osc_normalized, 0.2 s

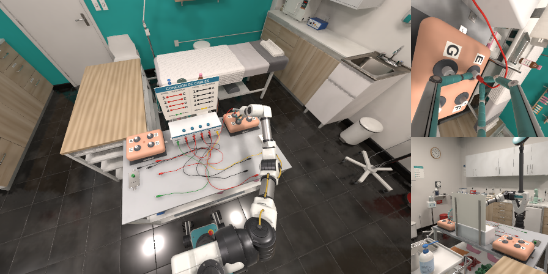R 841 -485 123, 66 1 -75, 75 -8 66, 26, tips 0 -27 199, 10 13 202, -8 12 199. Base. Camera 142 -26 974, 53 -15 -84, -27 -96 0

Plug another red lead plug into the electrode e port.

[0.010, -0.002, 0.047, 0.000, 0.000, 0.000, 0.72, 0.000, 0.000, 0.000, 0.006, 0.008, 0.000, -0.003, 0.006, 0.000, 0.000, 0.000, 0.000]
